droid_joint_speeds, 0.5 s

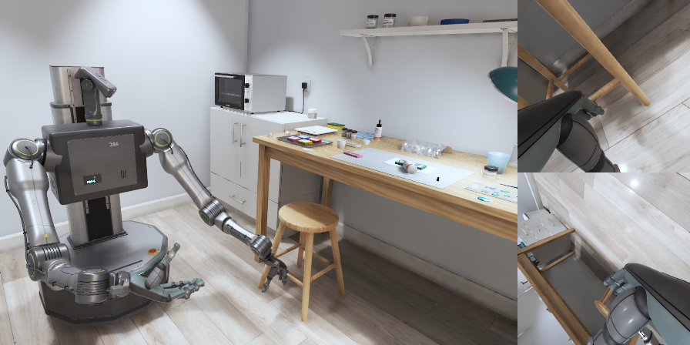R joints 48 8 63 82 -74 98, 795 13 569, 3 92 39, 30 37 -88, 114, tips 18 -13 147, 26 125 148, 5 124 149, -15 125 145, -33 123 122. L joints 24 25 62 -5 -85 88, 620 558 149, 0 -14 -99, 1 -99 14, 114, tips 18 13 147, 25 -119 150, 5 -128 148, -15 -126 144, -33 -119 124. Torso joints 250. Camera 1541 -385 1135, -71 63 -31, 65 76 4

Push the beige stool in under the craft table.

[0.00, 0.00, 0.00, 0.00, 0.00, 0.00, 0.00, 0.000, 0.000, 0.000, 0.000, 0.000, 0.000, 0.000, 0.000, 0.000, 0.000, 0.000, 0.000, 0.000, 0.000, 0.000, 0.13, 0.20, -0.47, 0.17, 0.35, -0.15, 0.00, 0.000, 0.000, 0.000, 0.000, 0.000, 0.000, 0.000, 0.008, 0.004, 0.000, 0.000, 0.000, 0.000, 0.000, 0.000, 0.000]
